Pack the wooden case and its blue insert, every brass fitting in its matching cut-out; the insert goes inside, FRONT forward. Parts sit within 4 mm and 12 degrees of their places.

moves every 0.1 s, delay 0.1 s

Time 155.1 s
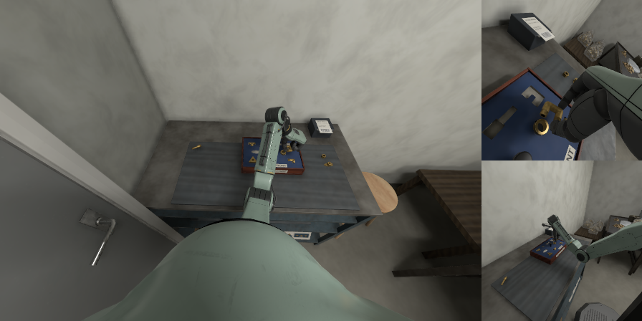C553 R571659397499600499600501505014t520534648i520580650m508554576r487551567e522635315

R510510523501505499500
R504513510501502500500
R501510502
R500504500
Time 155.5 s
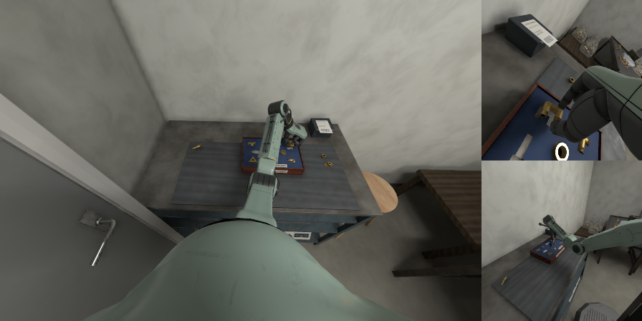C553 R574664403499600499600501500014t520534649i520580650m508554576r487551567e523630320

hold
R499501500501500500500
hold
hold
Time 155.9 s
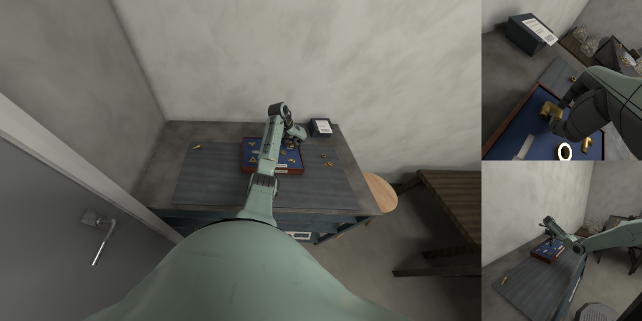C553 R574664403499600500600501500014t520534649i520580650m508554576r487551567e523631319

R499500499502503499500
R499502499505506499500
R499502499504505499500
hold
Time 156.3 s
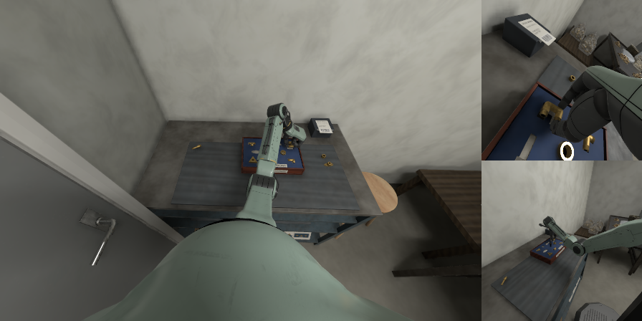C553 R574665403500600504600500494014t520534649i520580650m508554576r487551567e522632318

R500499500501501500500
hold
R500500500t501511497i501490497
Rt501505499i501495499
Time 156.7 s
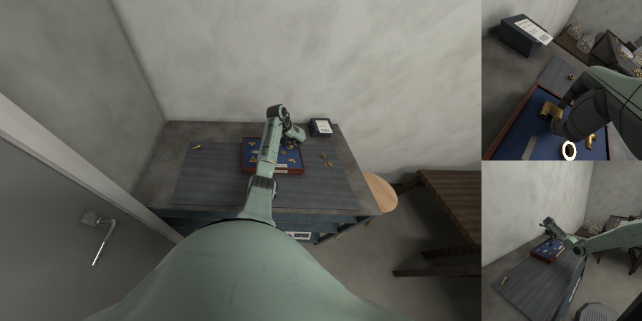C553 R574665403501600506600500493014t520534648i520580650m508554576r487551567e522632318

R500501500t500499500i501500500
Ri500501500
Rt500499500
Rt500497500i499502500m500499502r500499502
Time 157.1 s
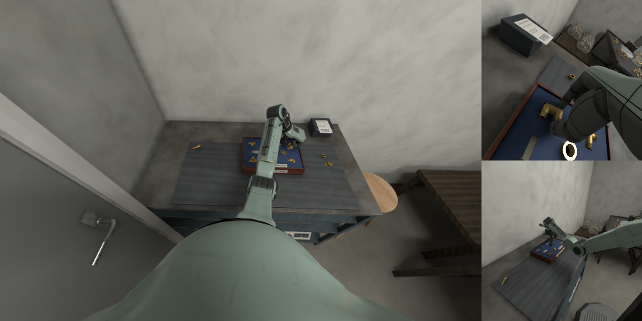C553 R574665404501600505600500493015t520533649i521581650m508554576r487551567e522632318

Rt500493500i499505500m500499506r500498506
R499499500t500492500i500506500m500498509r500499506
Ri500504500m500499509r500499507
R500494500m500500507r500499506
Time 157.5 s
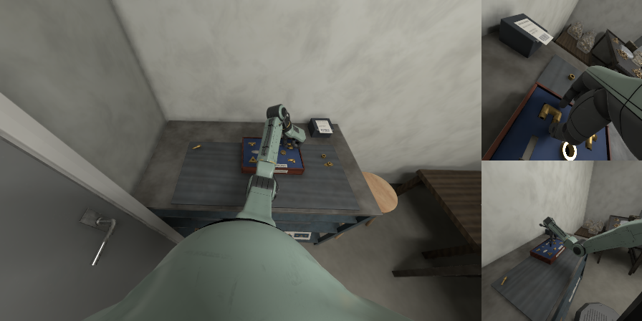C553 R573665404501600506600500493024t520526649i520587650m508552583r487550573e522632318

R502487499499499500500r500499505
R511486498499495500500
R524490497499488500500m499500501
R532494496499484500500r500500501
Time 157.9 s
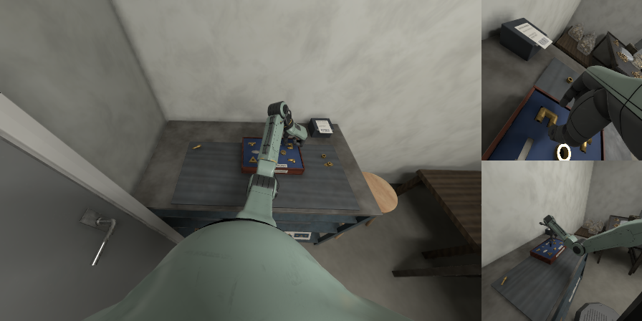C553 R577660403501600505600499499026t520525649i520587650m508552589r487549579e525632318

R535496495500484499500
R535498495500483499500m500500501
R534499494500483499500
R534500494500483499500
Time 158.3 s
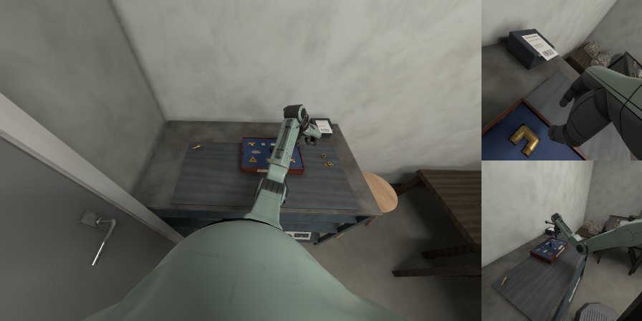C553 R592659401500600503597499525026t520525649i520587650m508552589r487549580e534634313

R535501495500483499500
R535501495500483498500
R534502495500483498500
R534505494500483499500
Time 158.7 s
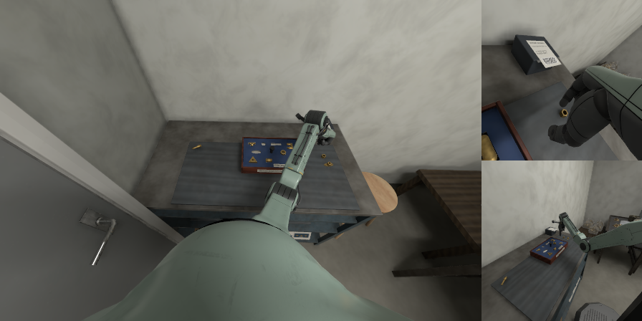C553 R610659398502600502585497553026t520525649i520588650m508552590r487549580e543633309

R534508494500484499500
R529515496500487499500
R520520497501490499500
R510517498501494499500
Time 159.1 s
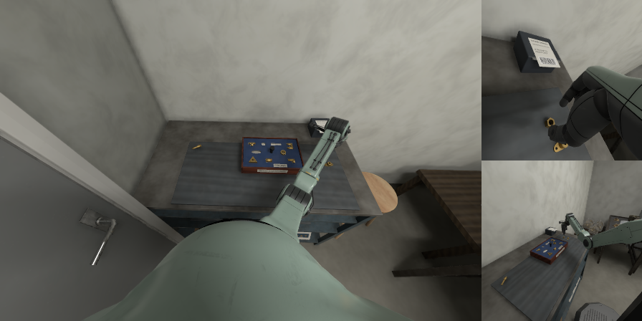C553 R622665397502600502572497569026t520525649i520588650m508552590r487549580e551631306

hold
R500501500
hold
hold
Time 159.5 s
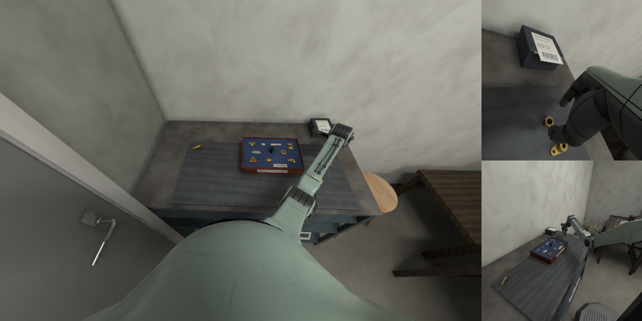C553 R623667396503600503571496570026t520525649i520588650m508552590r487549580e551631305

R499506500t500504500i500496500
R499514500500501500500t500505500
R500517500500502500500i500496500
R500515501t500504500i500495500
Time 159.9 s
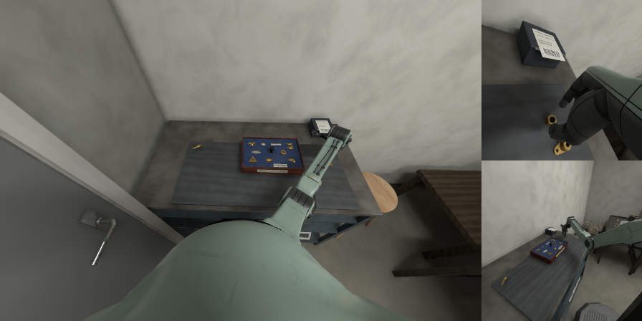C553 R623672396503600503572496569020t520529649i520584650m508552590r487549580e551632304

R499512501t500503500
R499509500500501500500t499503500i500495500
R500506500t499504500i500495500
R500504500i500495500
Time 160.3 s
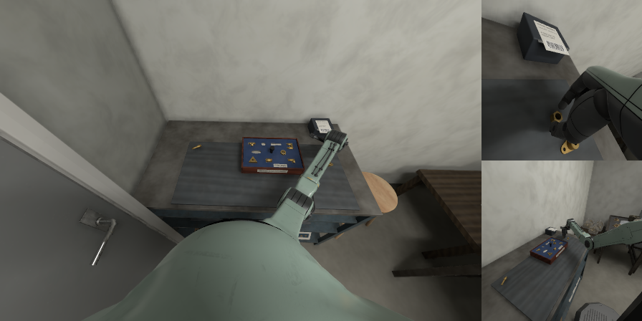C553 R623677397503600503573496568014t519533649i520579650m508552590r487549580e550633304

Rt500504500i500495500
Rt500504500i500495500
R500500500t500504500i501495500
Rt500499500i500499500
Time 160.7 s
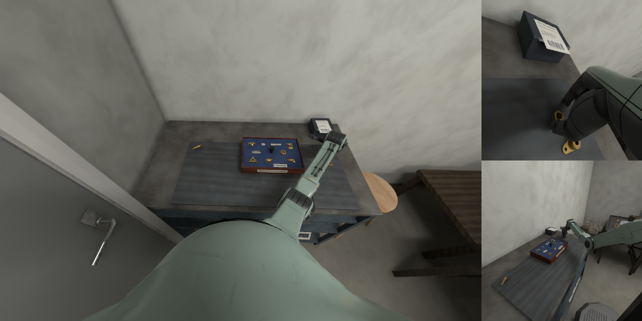C553 R623677397503600503573496568007t519536649i521574651m508552590r487549580e550633304

Rt501504499i501495499m500500499r500500499
Rt501509497i501491497m500500496r500500496
Rt501512497i501489496
Rm500500496r500500496
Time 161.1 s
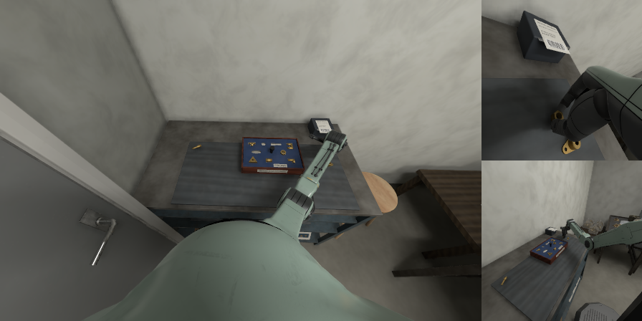C553 R623677396503600503573496568006t520537648i521572650m508552587r487549576e550633304

R500498500t501512497i502489497m500500496r500500497
R500495500m500500496r500500497
R500491500m500500496r500500497
R499487500m500500496r500501497
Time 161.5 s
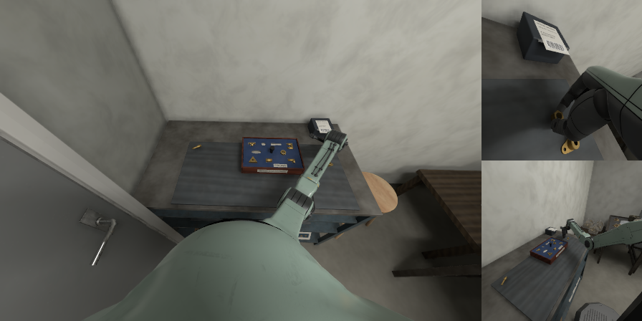C553 R623675396503600502573496568006t519537648i522572650m508553582r487549573e550633304

R496478501500499500500
R492469501500498500500m500500497r500501497
R482465503500496500500m500500497r500501497
R469468505500492501500
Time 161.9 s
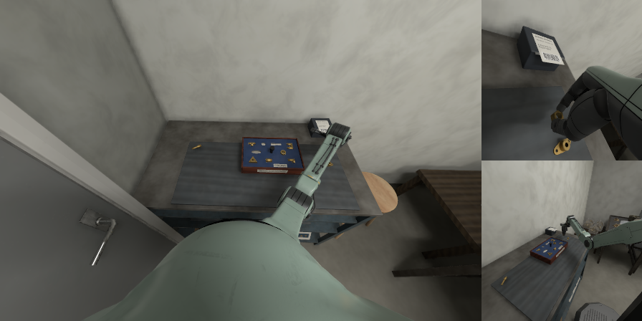C553 R619663397503600503571496571006t519537648i522572650m508553578r487550569e549632305

R459476507499490501500m500501498r500502498
R453486509499488500500
R449494509500487500500
R448499509500487501500
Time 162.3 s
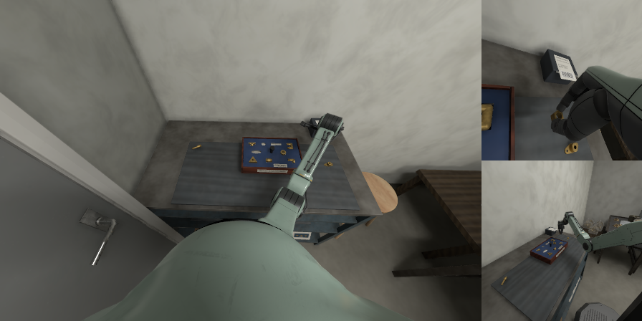C553 R599656401503600504557495582006t519537648i522572650m508554576r487552567e542636305

R448501509499487501500
R448501509499487501500
R448501509500487501500
R449500509500487501500
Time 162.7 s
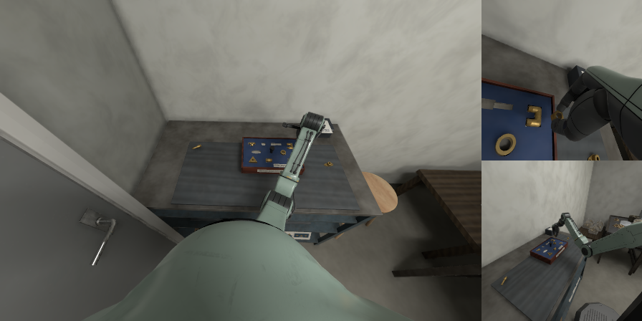C553 R576656405502600504540496591006t519537648i522572650m508554576r487552567e534640305

R449501509499487501500
R448501509500487501500
R449502509500488501500
R450503509500488500500
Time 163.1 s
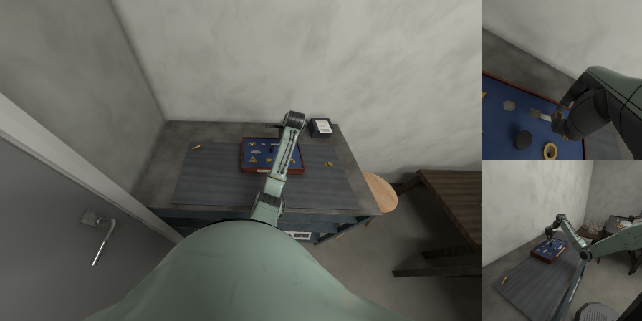C553 R553656408501600504522496598006t519537648i522572650m508554576r487552567e526643306

R455507508500489500500
R462512506500490501500
R476514504500494501500
R490514502500497501500t502511497
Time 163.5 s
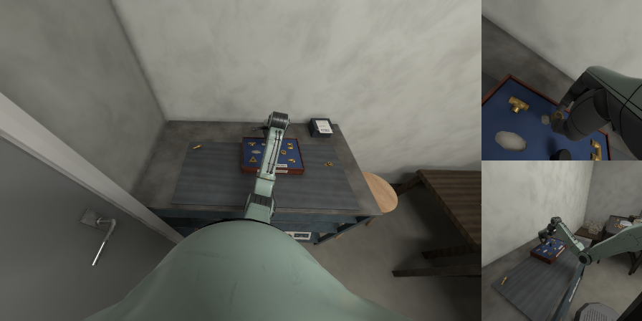C553 R537661411501600503508497600006t519537648i522572650m508554576r487552567e520644305

R498510500
hold
hold
R500500500
Rt502510498i501490497
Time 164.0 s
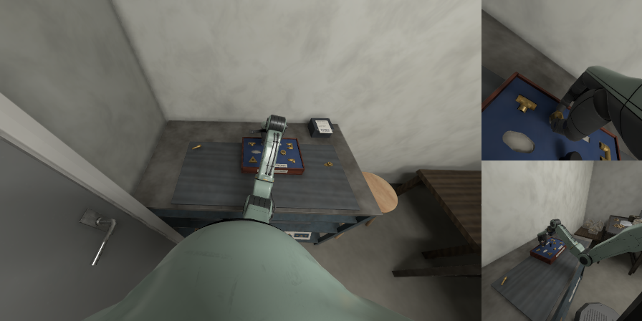C553 R536663411500600503507497600006t520537648i522572650m508554576r487552567e519645304

R501503500500501500500t501505499i501496499
R501506500501502500500t499500500i500501500
R500505500t500499500
hold
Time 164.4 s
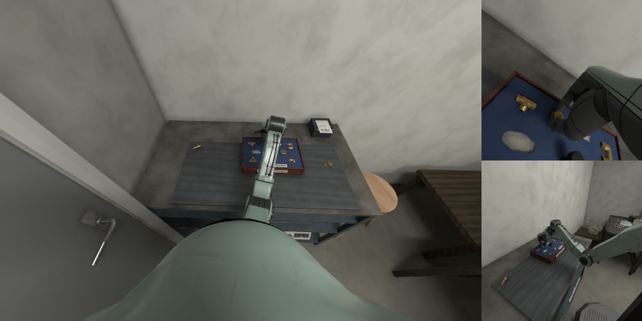C553 R537665411500600504509496600008t520536649i522574651m508554576r487552567e519646303

Rt500499500i500501500
Rt500498500i500502500
Rt500494500i499507500m500500502r500499502
Rt500492500i499509500r500498506
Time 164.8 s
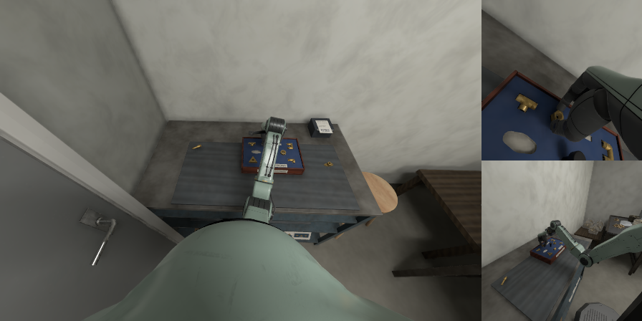C553 R537665411500600504509496600011t520534649i522575650m508554576r487552567e519646303

Ri499507500m500499508
R500499500t500497500m500499505r500499506
R500493499t500501500m500498506r500499506
R501486499m500498505r500499506
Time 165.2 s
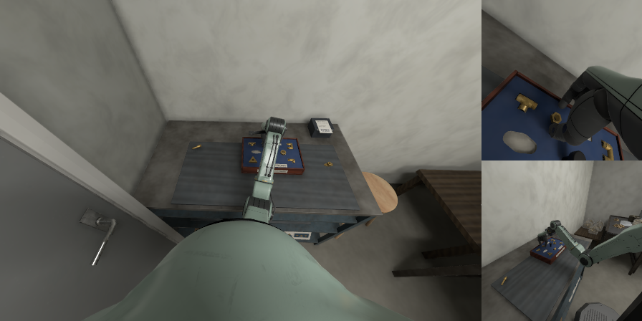C553 R537665411500600504509496600022t520527649i520584650m508553583r487550574e519646304

R508478498t500501500r500499504
R517471495500499500500m500500503
R530474490m500501502
R541483486500499500500
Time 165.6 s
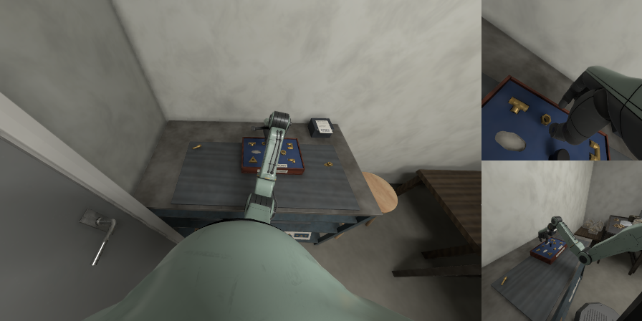C553 R542654410500600505508495600019t520529649i520584650m508551587r487549579e524643306

R548491485499498500500m500501502
R549496485499498500500
R549499485500498500500m500501501
R549500484
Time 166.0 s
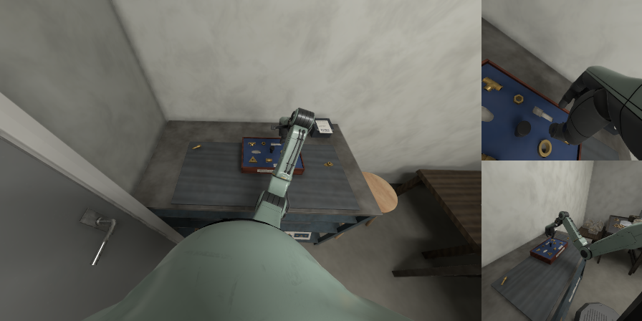C553 R563651403500600504505496600020t520529649i520584650m508552589r487549579e535640305

R548500484500499500500
R548500484500498500500
R549499485
R549500485499499499500
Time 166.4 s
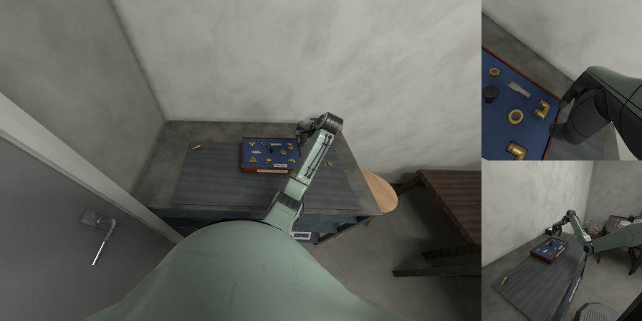C553 R584651396499600504503496600020t520529649i520584650m508552590r487549579e547636302

R548500484500498499500
R548500484500498500500
R548502484
R548506485500499500500
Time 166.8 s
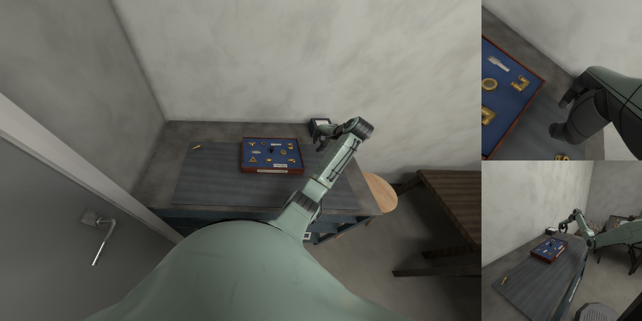C553 R606651389499600504500496600020t520529649i520584650m508552590r487549579e559630300

R544516486500498499500
R538526488
R526532491
R513531496
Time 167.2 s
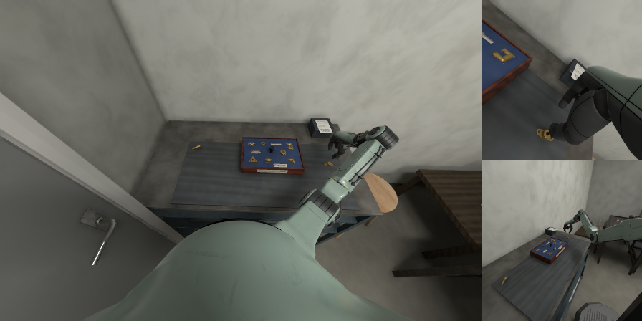C553 R624660383499600504498496600020t520529649i520584650m508552590r487549579e567624297

R504522499
R500509500
R499501500
hold
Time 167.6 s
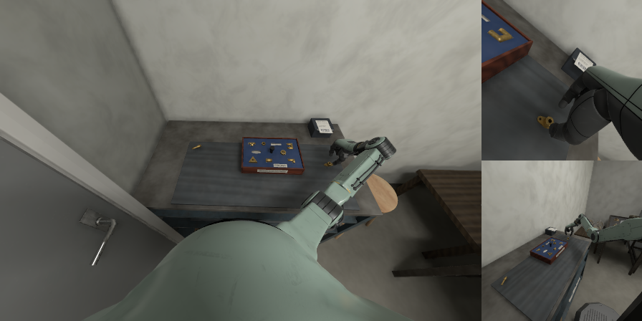C553 R627667383500600504498496600020t520529649i520584650m508552590r487549579e567625297

Rt500501500i500498500
R499507500t500504500i500494500
R500518500t500505500i500493500
R500521500t499505500i500493500
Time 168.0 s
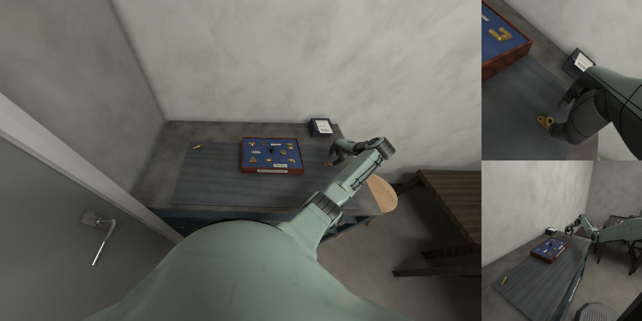C553 R626670383500600504498496600016t520531649i521580651m508552590r487549579e566626296

R500517500t500504500i501493500
R499511500t500504500i501493500
R499507500t500504500i501493500
R500504500t500501500i500497499
